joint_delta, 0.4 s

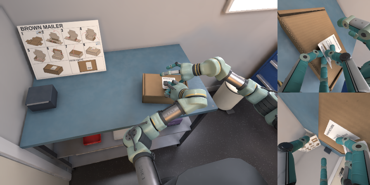R joints 72 26 -64 77 -115 58 48, 691 -26 922, 46 67 -59, -88 45 -17, 82, tips 0 -51 147, 38 23 146, -44 25 146. L joints 60 4 -60 100 60 -130 -82, 613 -20 896, 74 2 -68, 67 -19 72, 4, tips 0 12 147, 7 -5 146, -8 -4 146. Torso joints 281. Base. Camera 174 285 1544, 56 -17 -81, -23 -97 4

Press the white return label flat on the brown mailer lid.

R492499500499499492499516t500499500i523507500m500500500 L480507524563550427553520t500506500i509496500m488492500 B500500500
